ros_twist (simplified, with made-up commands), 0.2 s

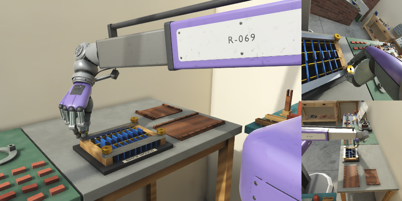R 634 258 55, 0 0 -100, -76 66 0, 19, tips 15 31 121, 23 64 122, 7 66 123, -8 30 75, -17 31 67. Base. Camera -57 437 337, 83 -49 -27, -51 -86 -1

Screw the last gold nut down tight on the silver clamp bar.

twist: {linear: {x: 0.000, y: 0.002, z: -0.001}, angular: {x: -0.02, y: 0.01, z: -2.00}}
gripper: {position: 0.004}
thumb: {thumb_x: 0.001, thumb_y: 0.016, thumb_z: -0.005}
index: {index_x: 0.003, index_y: -0.008, index_z: 0.001}
middle: {middle_x: -0.002, middle_y: -0.007, middle_z: -0.002}
ring: {ring_x: -0.001, ring_y: -0.004, ring_z: -0.016}
little: {little_x: 0.002, little_y: -0.005, little_z: -0.019}
cmd_vel: {linear: {x: 0.000, y: 0.000}, angular: {z: 0.00}}
